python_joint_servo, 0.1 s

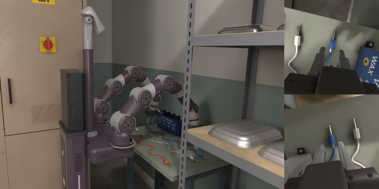R joints -5 40 15 80 -27 49 110, 533 -226 57, 2 -34 -94, -100 -6 0, 33. L joints 5 38 8 93 -29 43 111, 496 303 64, -1 34 -94, 100 6 1, 32. Torso joints 527. Base. Camera -388 -1245 607, 46 87 -18, 89 -46 2
right.servo_j([-0.081, 0.694, 0.264, 1.397, -0.470, 0.847, 1.920])
right.gripper.move(0.033)
left.servo_j([0.089, 0.668, 0.140, 1.627, -0.514, 0.756, 1.934])
left.gripper.move(0.032)
torso.move(0.527)
base.move(0.000, 0.000, 0.000)

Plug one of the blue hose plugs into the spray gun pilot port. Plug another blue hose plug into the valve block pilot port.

right.servo_j([-0.079, 0.702, 0.268, 1.393, -0.473, 0.839, 1.924])
left.servo_j([0.093, 0.678, 0.145, 1.623, -0.520, 0.746, 1.937])
